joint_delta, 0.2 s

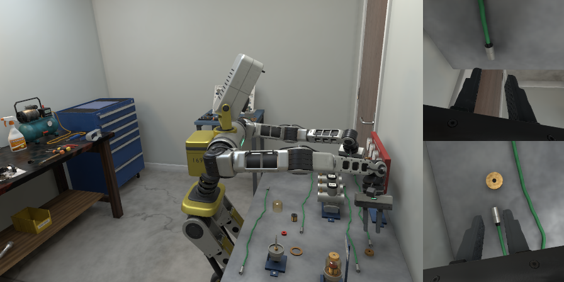R joints 99 12 -123 47 100 -87 -53, 590 -231 63, -4 -38 -92, -100 10 0, 26. L joints 73 25 -63 56 36 -96 -93, 628 321 64, 21 46 -86, -91 42 0, 33. Torso joints 339. Base. Camera 306 -1204 725, -25 91 -32, 97 24 -7

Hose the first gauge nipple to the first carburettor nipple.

R480497498497487515505500 L488488496472493528498500 B500500500
